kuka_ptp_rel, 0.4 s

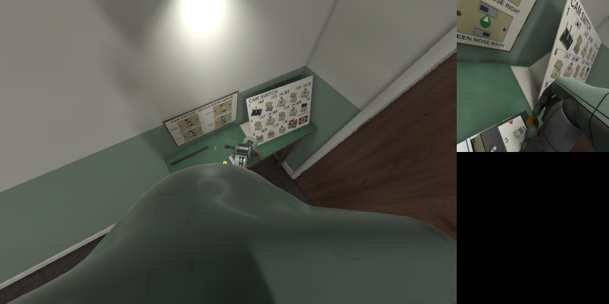R joints 26 -2 96 -11 -56 18, 522 -229 72, 3 -2 -100, 76 -65 3, 10, tips 22 35 129, 24 76 131, 8 53 89, -13 48 80. Torso joints 805. Camera 91 -14 965, 44 -10 -89, -22 -98 0

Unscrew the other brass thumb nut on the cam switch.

PTP_REL {A1 5.79, A2 0.85, A3 -0.75, A4 16.88, A5 0.51, A6 -27.58}
GRIP(0.0)
SET_thumb({thumb_x 0.3, thumb_y 5.4, thumb_z -1.9})
SET_index({index_x 0.3, index_y -3.8, index_z -2.6})
SET_middle({middle_x 0.0, middle_y 0.0, middle_z -5.7})
SET_ring({ring_x 0.0, ring_y 0.2, ring_z -5.4})
